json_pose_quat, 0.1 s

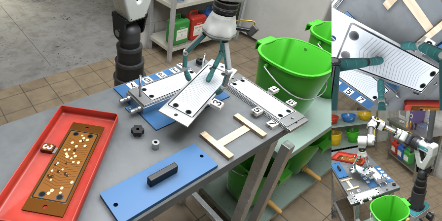R 596 -231 114, -4 -6 -100, 15 -99 5, 59, tips 0 -14 193, 46 10 199, -46 12 199. Base. Camera 987 -841 587, -51 58 -63, 72 69 7
{"arm": {"position": [0.596, -0.231, 0.114], "rotation": [0.029, 0.996, 0.076, -0.024], "gripper": 0.059, "thumb": [0.000, -0.014, 0.193], "index": [0.046, 0.010, 0.199], "middle": [-0.046, 0.012, 0.199]}, "base": [0.000, 0.000, 0.000]}

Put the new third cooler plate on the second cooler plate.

{"arm": {"position": [0.578, -0.234, 0.129], "rotation": [0.012, 0.949, 0.316, -0.020], "gripper": 0.044, "index": [0.007, 0.004, 0.191], "middle": [-0.007, 0.004, 0.191]}}
